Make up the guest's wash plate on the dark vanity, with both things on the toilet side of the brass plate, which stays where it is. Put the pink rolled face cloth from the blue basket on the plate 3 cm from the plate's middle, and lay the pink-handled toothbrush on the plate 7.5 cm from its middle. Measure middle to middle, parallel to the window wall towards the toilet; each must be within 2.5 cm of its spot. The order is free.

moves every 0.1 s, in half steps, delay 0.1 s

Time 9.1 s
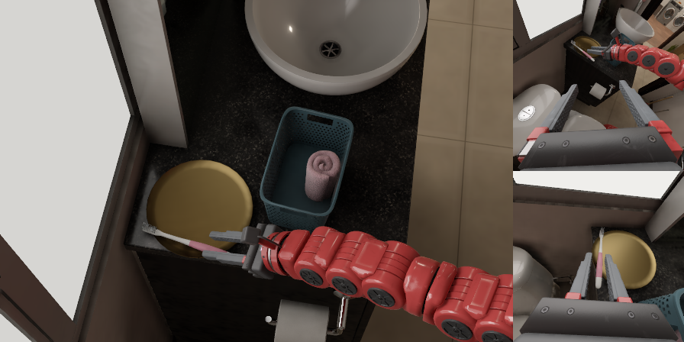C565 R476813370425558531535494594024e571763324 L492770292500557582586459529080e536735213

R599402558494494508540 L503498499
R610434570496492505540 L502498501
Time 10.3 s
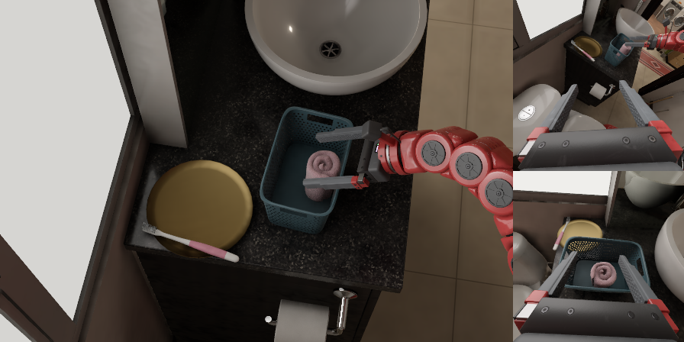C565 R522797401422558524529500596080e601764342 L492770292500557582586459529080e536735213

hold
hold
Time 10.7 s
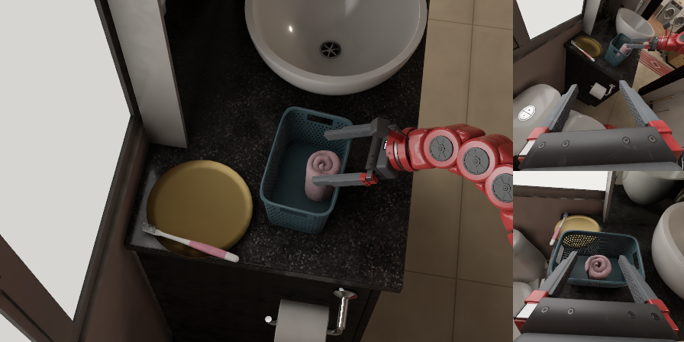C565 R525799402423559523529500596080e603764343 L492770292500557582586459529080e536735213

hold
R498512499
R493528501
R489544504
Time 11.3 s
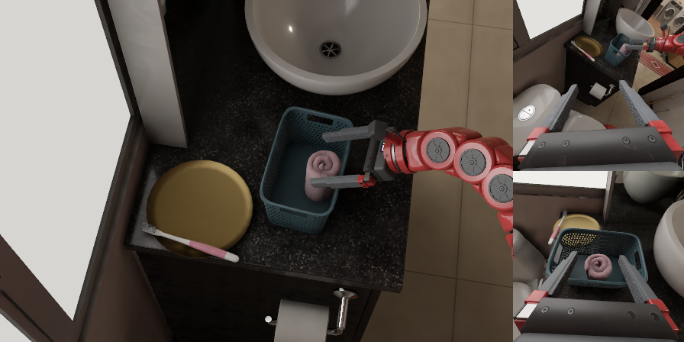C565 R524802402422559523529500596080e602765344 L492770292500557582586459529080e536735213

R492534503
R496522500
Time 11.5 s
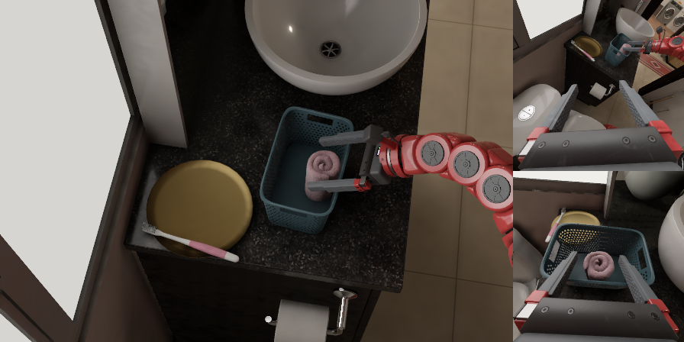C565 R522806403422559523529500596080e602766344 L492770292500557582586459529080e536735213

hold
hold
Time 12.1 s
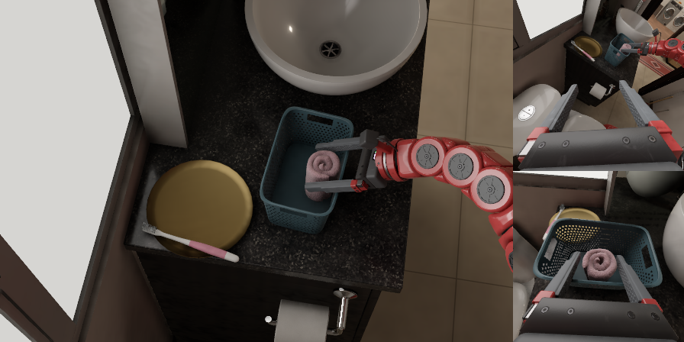C565 R522810403423559523529500596062e601766345 L492770292500557582586459529080e536735213

hold
hold
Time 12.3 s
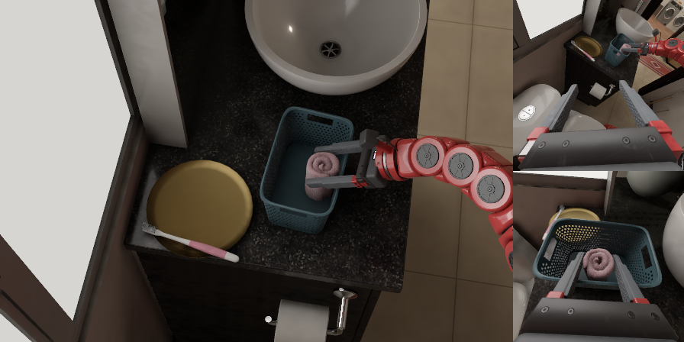C565 R522810403423559523529500596051e601766345 L492770292500557582586459529080e536735213

hold
R501498498
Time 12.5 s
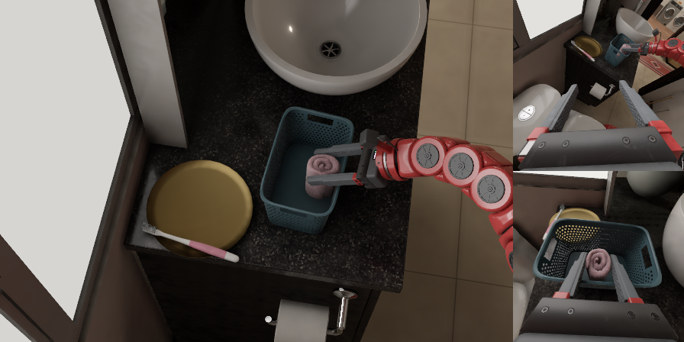C565 R522810403423559523529500596042e601766345 L492770292500557582586459529080e536735213

hold
hold
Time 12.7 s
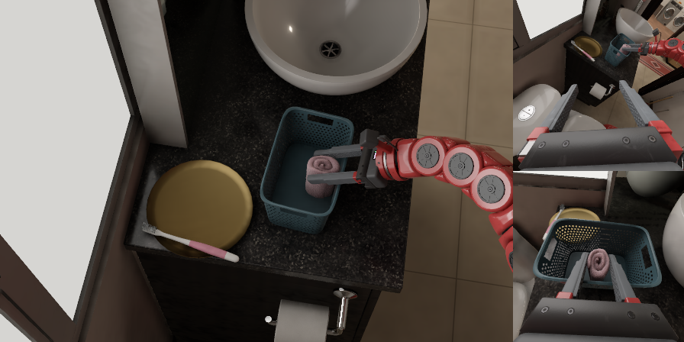C565 R522810403423559523529500596038e601766345 L492770292500557582586459529080e536735213

R494474499
R488448501500500500495e494484508
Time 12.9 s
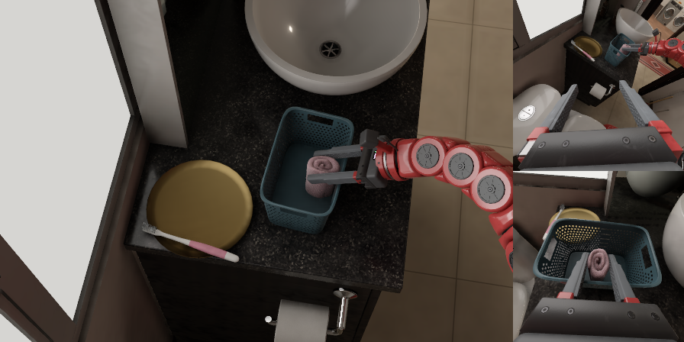C565 R522810403423559523529500596037e601766345 L492770292500557582586459529080e536735213

R479408501
R474380499499500502500
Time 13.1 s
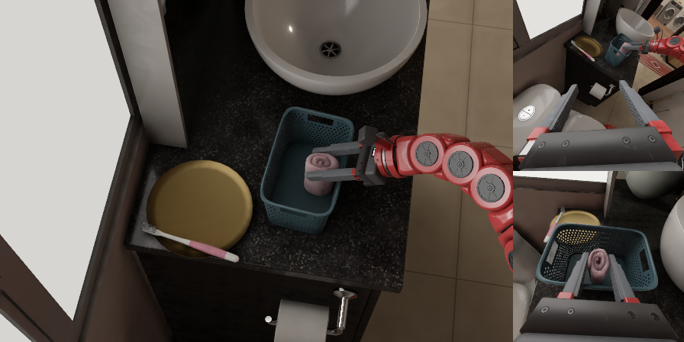C565 R521805404423559523529500596037e601765345 L492770292500557582586459529080e536735213

R472362493501502503500
R469354490
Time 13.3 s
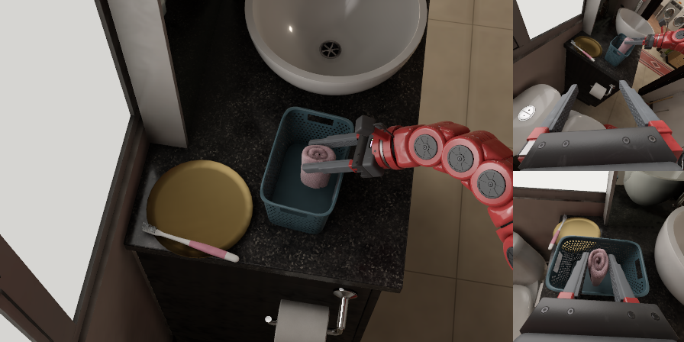C565 R519796403423559524529500596036e599763346 L492770292500557582586459529080e536735213

R453370482
R436394476499500502500
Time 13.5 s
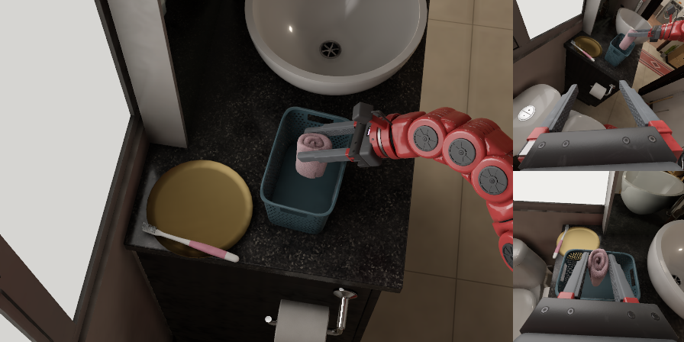C565 R516785403422558524530499595036e597759346 L492770292500557582586459529080e536735213

R406430473499500502507e427464505
R381468466e416472500
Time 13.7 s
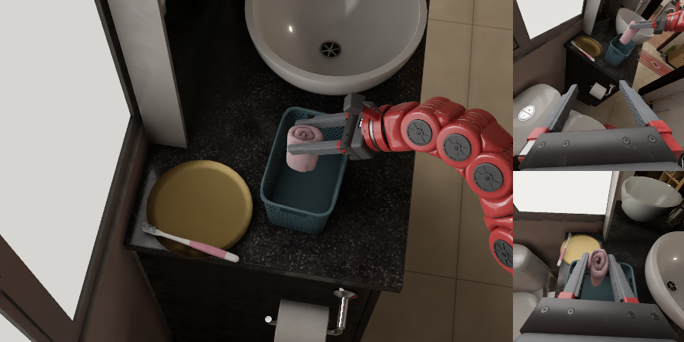C565 R511777401422558525530499595036e593756346 L492770292500557582586459529080e536735213

R365498462
R359516462500498500500
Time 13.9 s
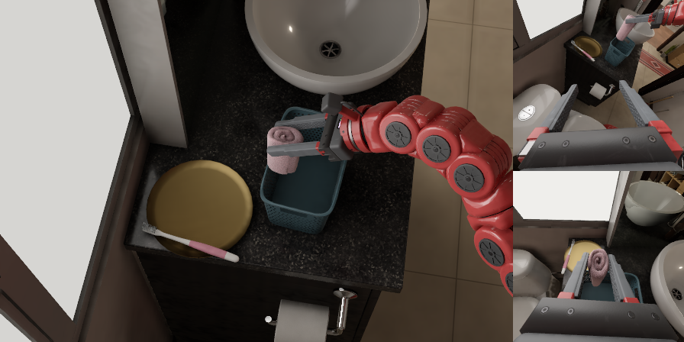C565 R502775399422558524529500596036e587753347 L492770292500557582586459529080e536735213

R363536461
R370560462
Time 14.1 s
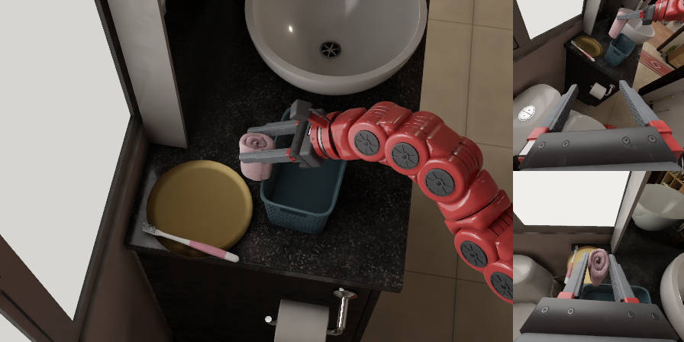C565 R490777396422559523529501596036e579751346 L492770292500557582586459529080e536735213

R384582465
R397600469
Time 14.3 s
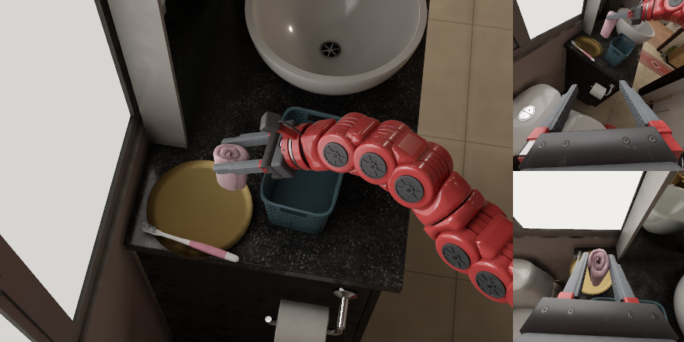C565 R480781394422559523529501596036e572750346 L492770292500557582586459529080e536735213

R418604477503502499500
R439606480
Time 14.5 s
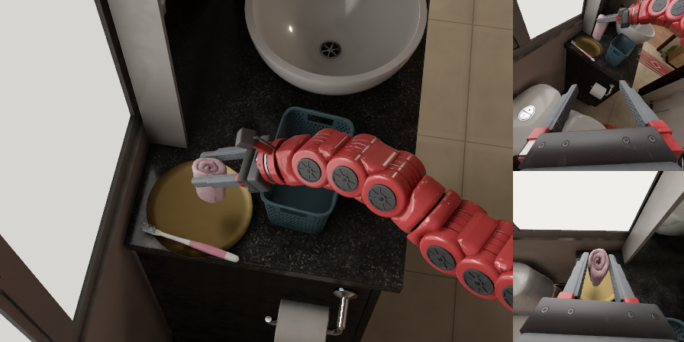C565 R471789391422558522528501596036e566750346 L492770292500557582586459529080e536735213

R458592487
R477580489
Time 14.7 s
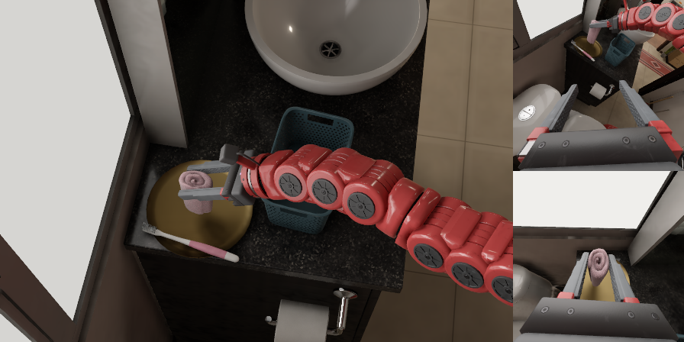C565 R466797390422558523529500596036e562749346 L492770292500557582586459529080e536735213

R489564490500500500500e466474530
R502552496e472478526
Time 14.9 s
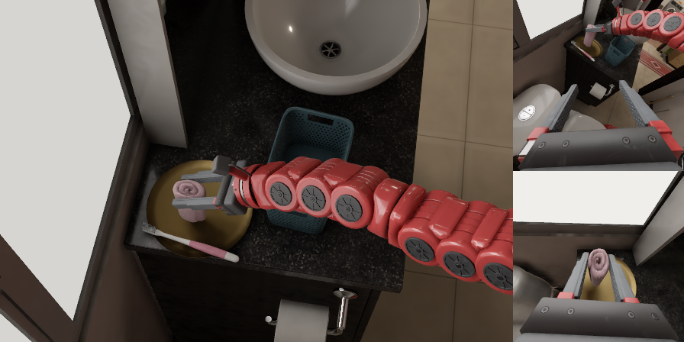C565 R463804389422558523529500596036e559748348 L492770292500557582586459529080e536735213

R508532506501502498500e479484517
R509518504
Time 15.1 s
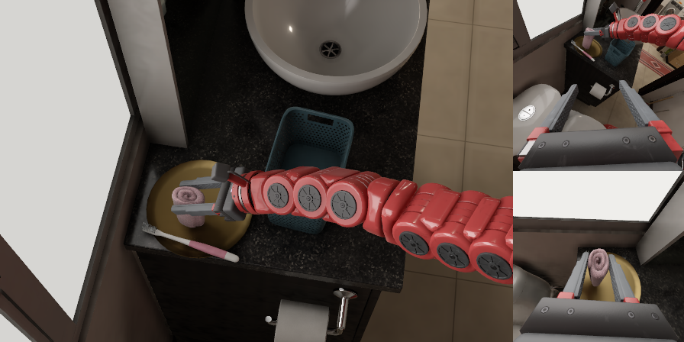C565 R463808388422558522528501596036e557746350 L492770292500557582586459529080e536735213

L501496498
hold
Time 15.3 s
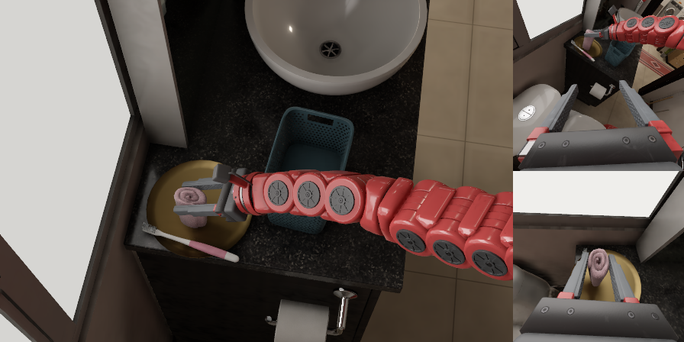C565 R463809389422558523529500596036e556746351 L492770292500557582586459529080e536735213

R505496498
hold
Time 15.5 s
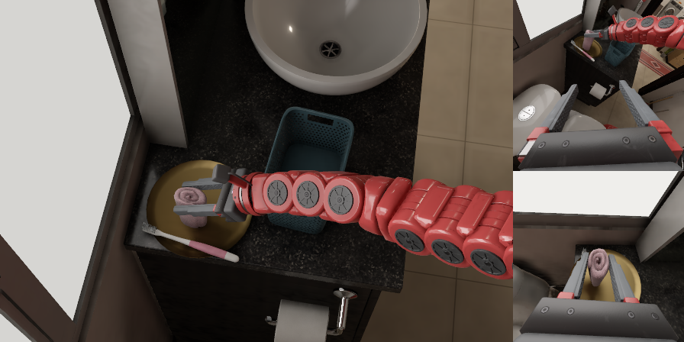C565 R463809389423559524529500596036e555745351 L492770292500557582586459529080e536735213

R505496498500500500540
R504496497500500500540 L503498499
R504494497500500500540
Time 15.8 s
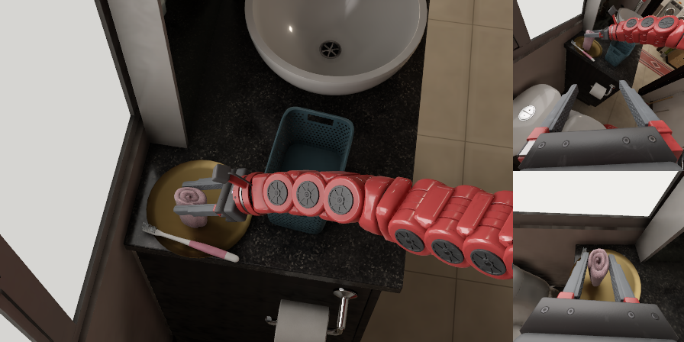C565 R463809389423559524529500596037e555745351 L492770292500557582586459529080e536735213

R504494497500500500528
hold
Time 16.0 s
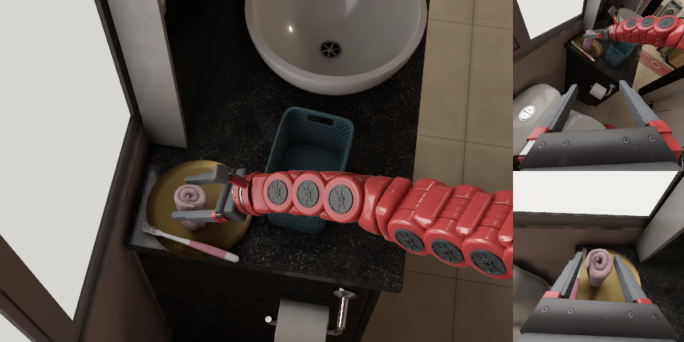C565 R463810389423559524529500596066e555745351 L492770292500557582586459529080e536735213

hold
R504492495
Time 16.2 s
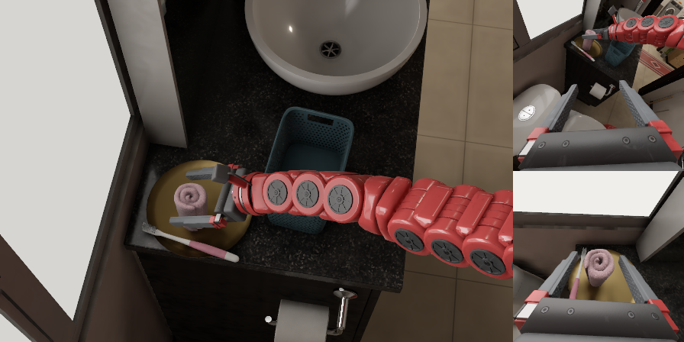C565 R463809389423559524529500596080e555745351 L492770292500557582586459529080e536735213

R510480489499498502500e520520485
R521468488500500500500e533534472
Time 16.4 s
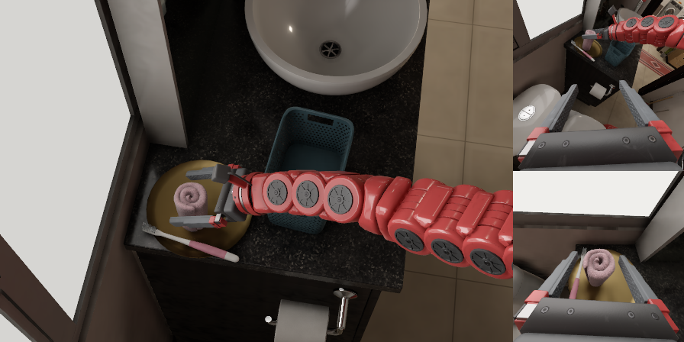C565 R463809389423559524529500596080e555745351 L492770292500557582586459529080e536735213

R533458487
R550446484500502500500
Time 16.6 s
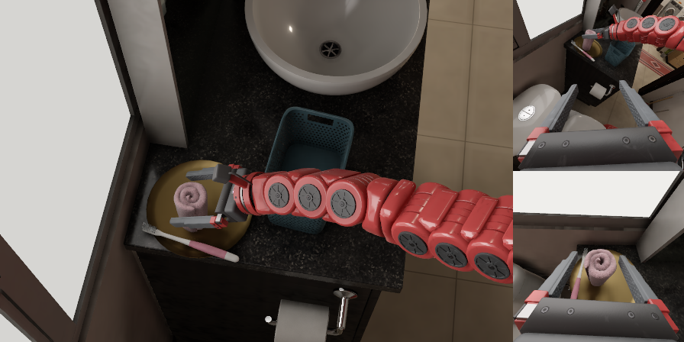C565 R464808388422559523528500596080e557747350 L492770292500557582586459529080e536735213

R559436479501500503500e552534443
R570434469501496503500e553526435
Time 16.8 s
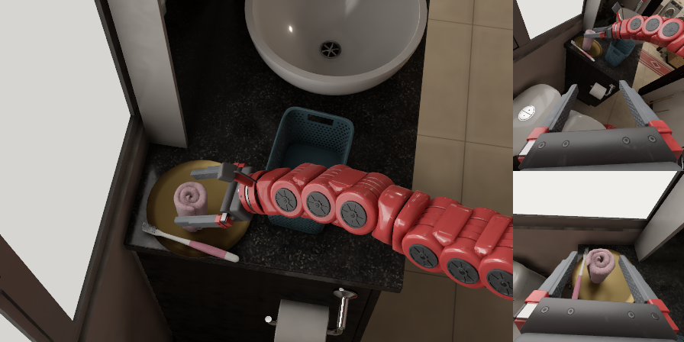C565 R467804387423559523529500596080e561751346 L492770292500557582586459529080e536735213

R583432460500494504500
R590434454500492504500
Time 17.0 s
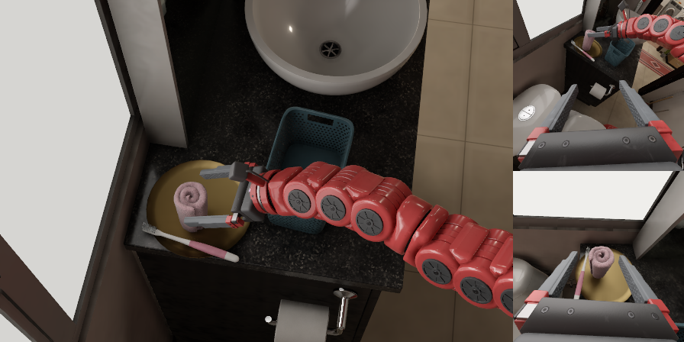C565 R472800385422559523528500596080e566754340 L492770292500557582586459529080e536735213

R588440451502492505500
R576448457502492505500
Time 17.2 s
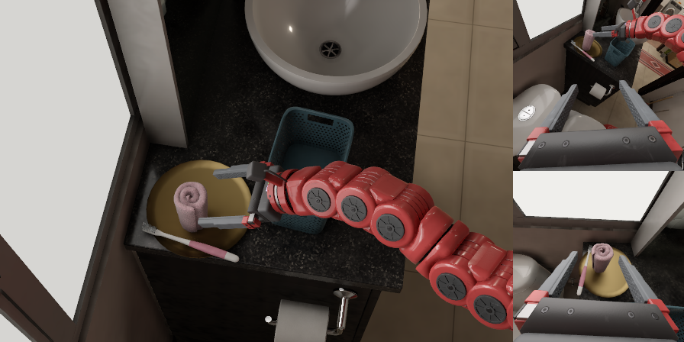C565 R479795382421558521526500596080e571756334 L492770292500557582586459529080e536735213

R557460463
R539472474501494503500
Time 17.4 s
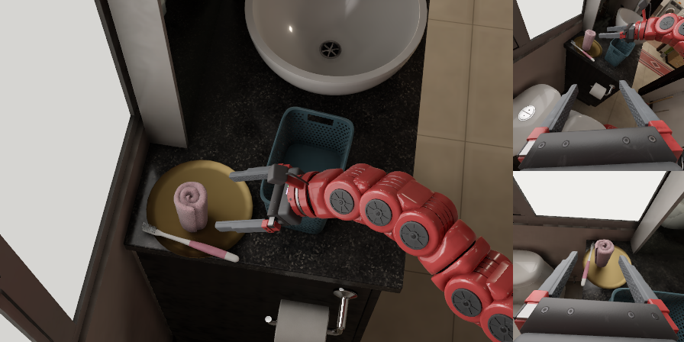C565 R485790378420557520525500597080e575757329 L492770292500557582586459529080e536735213

R522484482
hold
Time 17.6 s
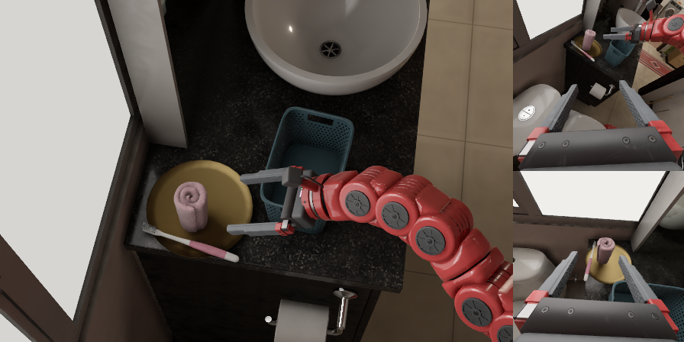C565 R489788376420556520524500597080e578758326 L492770292500557582586459529080e536735213

hold
hold
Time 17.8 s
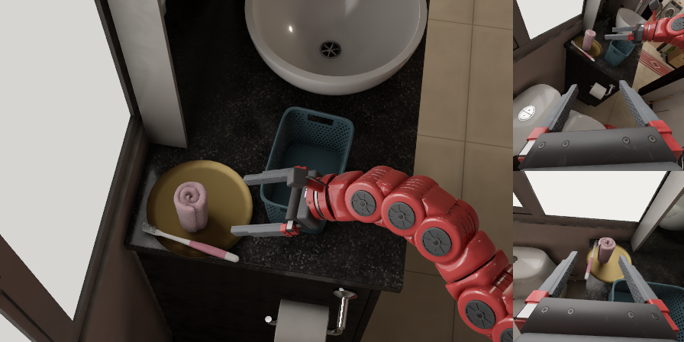C565 R490787376419556519523500597080e578758326 L492770292500557582586459529080e536735213

hold
R501498498
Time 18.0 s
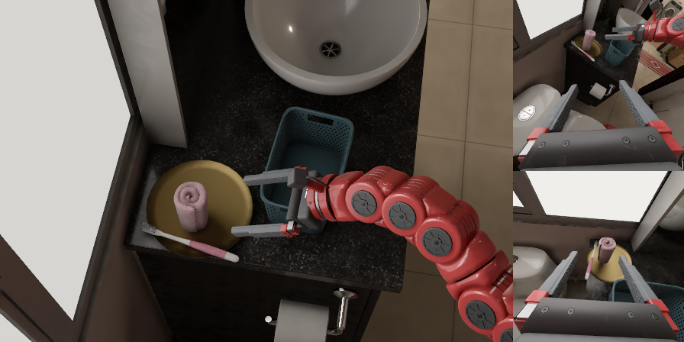C565 R490787375419556519522500597080e578758326 L492770292500557582586459529080e536735213

hold
hold
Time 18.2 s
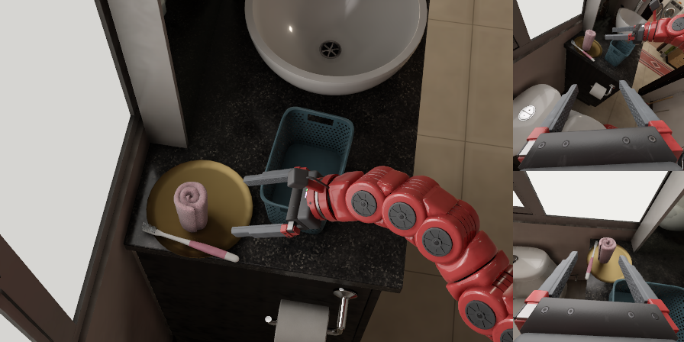C565 R490787375419556519522500597080e578758326 L492770292500557582586459529080e536735213

hold
hold
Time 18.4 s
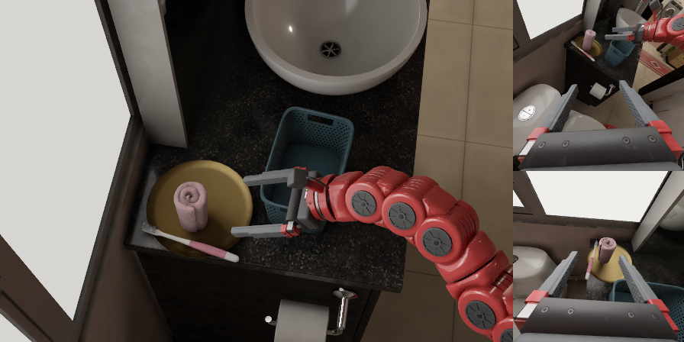C565 R490787375419556519522500597080e578758326 L492770292500557582586459529080e536735213

hold
hold
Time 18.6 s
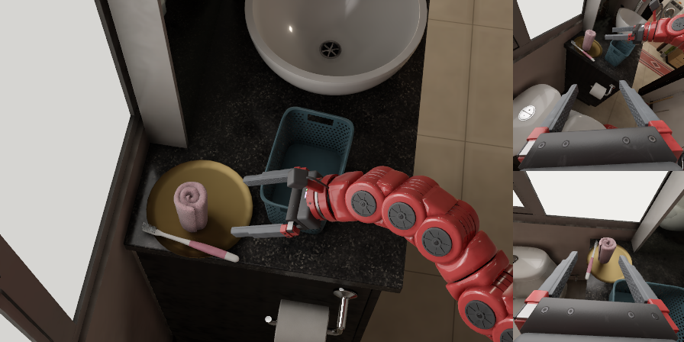C565 R490787375419556519522500597080e578758326 L492770292500557582586459529080e536735213

done
